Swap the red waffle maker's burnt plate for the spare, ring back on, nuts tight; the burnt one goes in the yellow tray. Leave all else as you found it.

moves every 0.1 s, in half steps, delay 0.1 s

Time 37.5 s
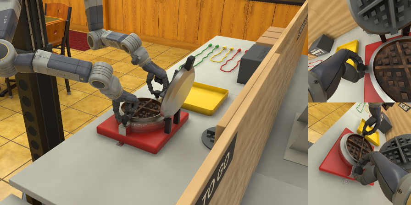C529 R481649488499600499548501588022t516528624i524564625m506567625r490543556l478542551e397583465 L513648543500600499401499487023t516471624i525433625m507432625r490457556l478458551e444610606

R507498497500390498500t498523492i498490497m500487495 L500498502502392500500t501481494i497512497m499512496e553476411
R506498499500390500500t499510497i499496499m500494498 L499498504502390500500t500491498i499505499m499505499
R508498502500392500500t500499500i500500499m501500500 L499498504502390500500t500499500i500499500m500499500
R507496504500424500500t500498500i500501500m500501500 L497496504502422502500t500501500i501498500m500498500
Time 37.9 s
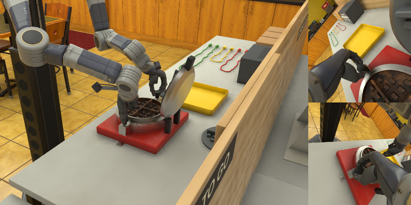C529 R481649487500600500468500595024t518528624i524566625m506568625r490543556l478542551e423573471 L513648543501600500443500418025t515473624i525433625m506432625r490457556l478458551e455603587

R505496505500468500500t499497500i500502500m500503500 L497496504500468502500t500502500i500497500m501496500
R500496502500492500500t499496500i500502500m499504500 L497498504t501503499i500496500m500496500
Ri500502500m500503500 Lm500498500
hold
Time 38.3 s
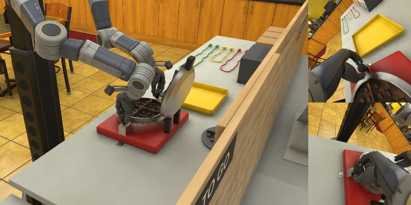C529 R482649487500600500454500589032t517524624i524569625m505571626r490543556l478542551e427572474 L513648543500600500455500411032t516476624i525429625m507428625r490457556l478458551e456601584

Rt499499500r500499502l500499501 Lt500503500r500501504l500500502
Rt499499500i499501500r500500504l501498503 Lt499502501i499500500l500501503
Rt499499500i499502500r500499503l501498505 Lr500502507l501502506
Rr500498507 L502500500
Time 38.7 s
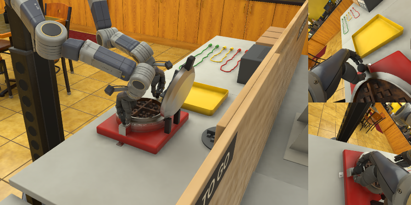C529 R482649487500600500454500589034t516522624i524571625m506572626r490542559l479540554e428572474 L513648543500600500455500411036t515478624i524428625m507428625r490459561l478460555e456601584

Ri500501500 Lr500500503l500500503
Rr500499505l500500502 Lr500500502l500500502
Rt499499500 L500498502r500500502l500500502
Rl500500502
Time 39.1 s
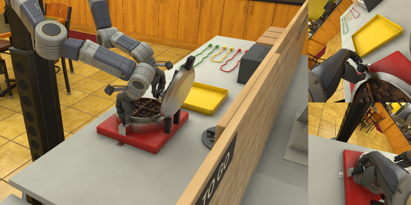C529 R482648487500600500455500589035t516522624i523572625m506572626r491540566l479539557e428572474 L513648543500600500455500411036t515478624i524428625m507428625r490459565l478460558e456601583

R497498504500510500500l500500502 L500498502500510500500r500500501
R497500504498550500500e451514469 L498498502500550500500
R496500501498590500500 L497500504500590500500
R494498501500608498500e384542458 L495500503500608500500
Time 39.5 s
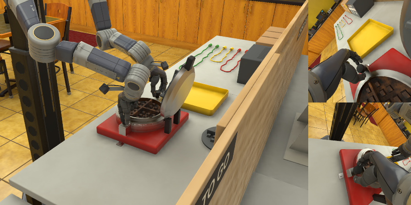C529 R482649487499600499489501599036t515521624i523572625m506572626r491540566l479539559e417575468 L514648543499600500426499433036t515478624i524428625m507428625r490459566l478460559e452606592

R495496503500610498500 L493498503500610498500
R497498504500608500500e387540491 L495498503498608498500
R499500504500604500500 L500500502498604500500
R499498504500596498500 L502500502500596500500
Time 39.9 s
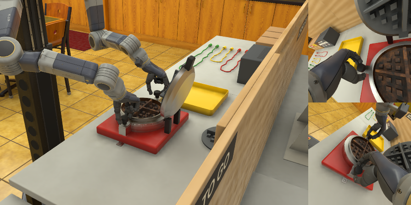C529 R481649487499600499565501576036t515521624i523572625m506572626r491540566l479539559e392584465 L513648543500600500400499508036t515478624i524428625m507428625r490459566l478460559e441611609

R499498504500590498500e436526515 L502500502500588500500
R499498504502586500500 L502500502498584500500
R499498504502584500500 L501498504498584500500
R499500504500584500500 L499498504500586498500
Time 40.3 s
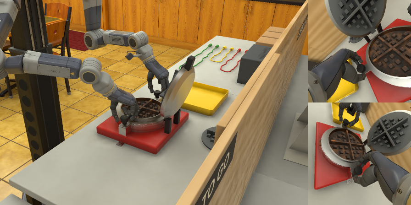C529 R481648488500600500598500521036t515521624i523572625m506572626r491540566l479539559e380592471 L513648543499600500426499567036t515478624i524428625m507428625r490459566l478460559e437611612

R500500502498588500500 L502500502500588498500e540496494
R500498500498594500500 L502500502500592500500
R500500500500600502500 L501500504500600502500
R498502502500606502500 L500500502500606502500
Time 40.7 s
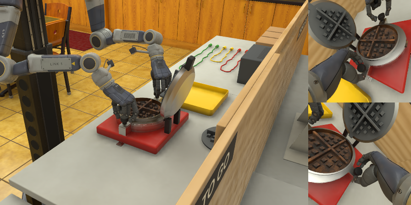C529 R482648488501600501588500453036t515521624i523572625m506572626r491540566l479539559e380605492 L514648544500600500487500599036t515478624i524428625m507428625r490459566l478460559e449610610

R496504501499610504500e572506525 L500500502500610500500
R496504499499610504500 L498500502500610500500
R498502498498612502500t500504500i500495500m501495500 L498498500500610500500t500495500i500505500m500505500
R498500500498612502500e615470499 L498498500500610500500
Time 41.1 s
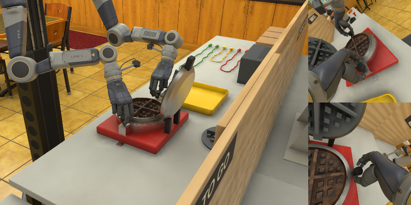C529 R482648488501600501535501406036t515521624i523572625m506572626r491540566l479539559e393606495 L514649544500600500556500583035t515478624i524428625m507428625r490459566l478460559e466603606

R498498502500610502500t500504500i500495500m500494500 L500498500500610500500t500495500i500505500m500505500
R497496504500610502500t500503500i500496500 L500498502500610500500t500500499i500501500m499500500
R497498505500560502500t501504500i500498500m500497499 L499498504500560500500t501490497i499506498m499505498r500500499l501500499
R497498505500472502500t502515496i499494498m500491496r500500498l500500498 L497498504500470500500t502478493i498512497m499511496r500500497l500500498
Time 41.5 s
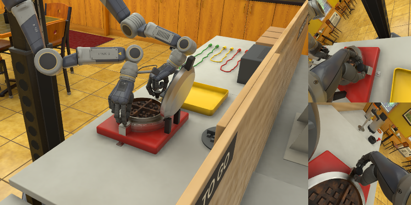C529 R482649487500600499457500410026t515526624i524566625m506568626r491540566l479539559e417598499 L514648543500600500598500518026t515472623i524431626m506431625r490459565l479460559e485587593

R495498505502410500500t502525492i498488496m499485494r500500497e426526474 L495500505500410500500t503472490i498517495m500515494l501500497
R495498505500392500500t502528490i498487496m499485494l501500497 L495498505500390500500r500500497
R495498503500390500500t501528489i498485495m499483493r500500497 L495498503500388500500t504472489r500500497l501499498
R496498501500388500500t500527490r500500497l501501498e395524503 L496498501500388500500t506472489l500500498
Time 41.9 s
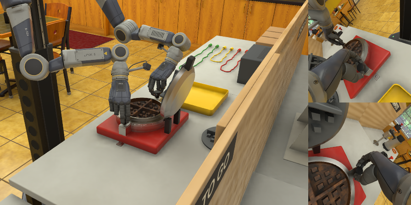C529 R482649488500600500529500404022t517528624i523565625m505567625r491540563l479539556e397605496 L514648544500600500560500580023t513471623i525433625m506433625r490460562l479460556e470601605

R496498501500388500500l500501498 L496498501500388498500r500500497l500500498
R496498501500390500500t499526491i499486496m500484494r499500497l500500498e421504496 L496498501498388498500t506473490l500500498
R496498499500394498500t498523492i499487496m501486495l500500498 L496498499498394500500t506475491i497514496m499513495r500499497l500499498
R498498498500400498500t498521493i499489497m501487495r500501497l500501498e464466425 L496498499498402500500t506476491i497513496m499512495l500499498
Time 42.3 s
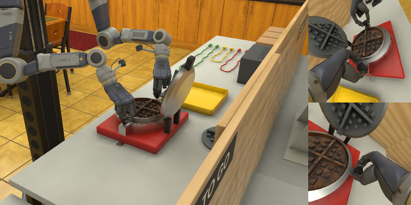C529 R482649488499600500590501457022t516528624i524564625m506567626r490540559l479540554e380606494 L514648544499600500482500598023t514471623i524433625m506433625r490459558l479460553e448610610

R498498498500406498500t498518495i498491498m500489496l500501498 L496498499500406498500t506477492m500511496l500499498
R498500498500412500500t499516495i498494498m500490496r500501498l500501498 L496498497500410498500t505478492i498512496r499499499
R498500498500414500500t499514496i499495498m500491497r500501499 L498498498498414498500t505479493
R499500496502414500500t499511497i499496499m500493498 L498498498498414500500i498512497m500510496r500499499
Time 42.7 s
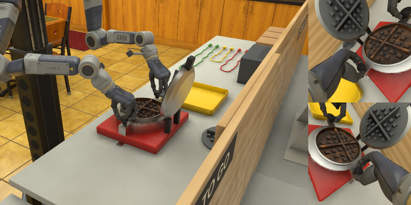C529 R481649488500600499597501524023t515527624i524564625m506567626r490541557l478541551e380593473 L513648544500600500424499565023t514471624i524433625m506433625r490458557l478459551e438611613

R499500494502414500500t499515496i499495499m500491497r499502499 L498498498500412500500t505477492m499511496r500499499
R501498494500412500500t500521493i499491497m500488495 L498498498500410498500e519498475
R501500496500404500500t499522493i499490497m499487495 L498498498500402498500
R503500496502394500500m499487495 L500498498500394498500i498514496
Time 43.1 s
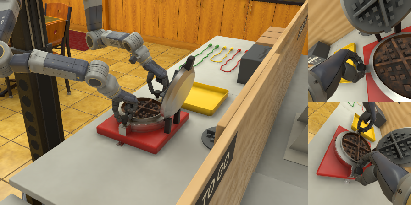C529 R481649488500600499560501580023t515527624i524564625m506567626r490543556l478542551e393583464 L513648544499600500400499502023t516471624i524432626m505434625r490457556l478459551e442611608

R505498497502390500500t500523492 L502498498500390498500
R504498499500390500500e629452521 L502498498500390498500
R506498499500390500500 L502498500500388500500
R506496501500398500500t500522493i498490497 L502498500500396500500
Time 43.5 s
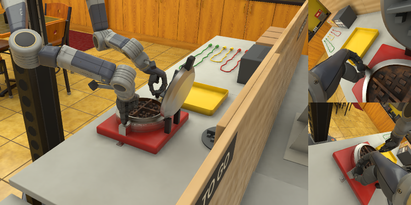C529 R481649487500600499492501600023t515528624i524564625m506567626r490543556l478542551e412577466 L513648543500600499424500435023t516471624i524432626m505434625r490457556l478459551e450607595

R505494503500436500500 L502496500502436500500t502477492m501509497
R505492503 L502492502502478500500
R504490503500496500500t499519494i498491497m500488495 L502490502
R504488503t498518494 L502492502
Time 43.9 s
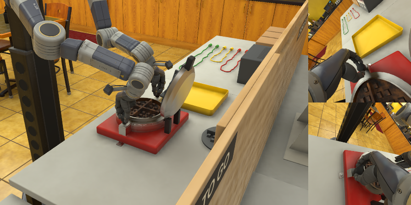C529 R481648487500600500454500589023t516528624i524564625m506567626r490543556l478542551e427571473 L513647543500600500455500411023t515471624i524432626m506434625r490457556l478459551e456601583

R504490503t499517495i498492498m500489496 L500494502t503478493i498513496
hold
Rt500519495m499488496
L499500504
